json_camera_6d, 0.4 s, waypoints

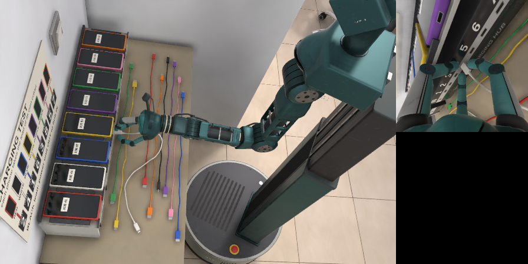R -264 -5 1285, -92 17 35, 39 47 79, 23, tips 0 -16 150, 19 11 153, -19 11 152. Base. Camera 1228, 17 -47 -87
{"arm": {"position": [-0.264, -0.005, 1.285], "rotation": [0.030, -0.865, 0.501, 0.394, 0.471, 0.789], "gripper": 0.023, "thumb": [0.000, -0.016, 0.150], "index": [0.019, 0.011, 0.153], "middle": [-0.019, 0.011, 0.152]}, "base": [0.000, 0.000, 0.000]}

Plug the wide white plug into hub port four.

{"arm": {"position": [-0.251, -0.012, 1.271], "rotation": [0.030, -0.865, 0.501, 0.392, 0.471, 0.791], "gripper": 0.029, "thumb": [0.000, -0.027, 0.154], "index": [0.018, 0.011, 0.152], "middle": [-0.018, 0.011, 0.152]}, "base": [0.000, 0.000, -0.001]}
